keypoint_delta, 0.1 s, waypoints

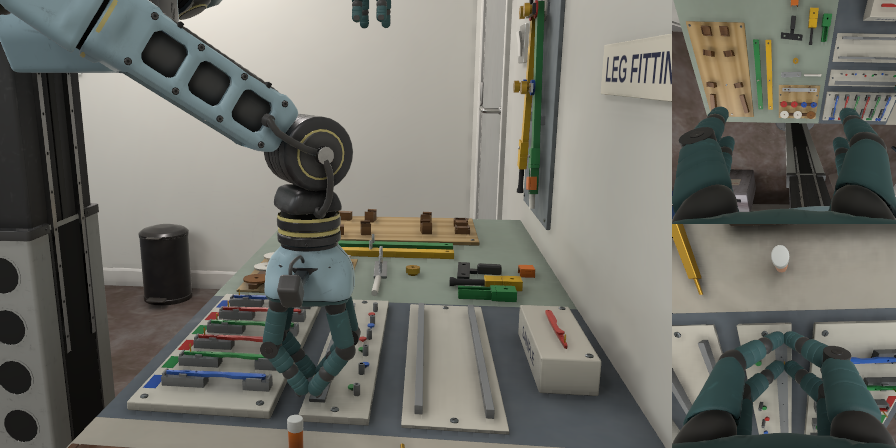R -26 287 585, 0 100 -1, -99 0 16, 0, tips 19 -7 131, 19 7 131, -19 8 131, -19 -7 131. L 60 -93 1083, 0 100 0, -13 0 -99, 112, tips 19 66 131, 19 -66 131, -19 -66 131, -19 66 131. Base. Camera 316, 0 23 97, 100 1 0

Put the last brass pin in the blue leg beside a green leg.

R410480509498500496502500508t500501500i500498499m500497499r500502500 L499500500501501501500501501 B500500500
